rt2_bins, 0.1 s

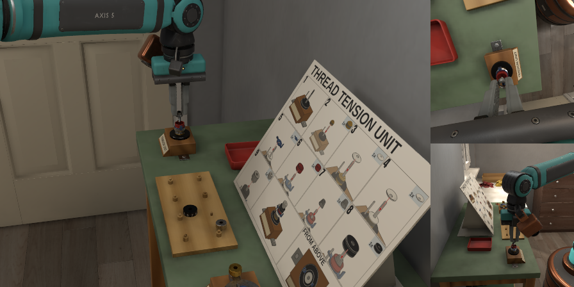R 508 502 98, 0 0 -100, -95 -31 0, 12. Camera 664 -533 616, -6 86 -50, 100 8 2

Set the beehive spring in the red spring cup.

0 128 128 125 128 128 128 233
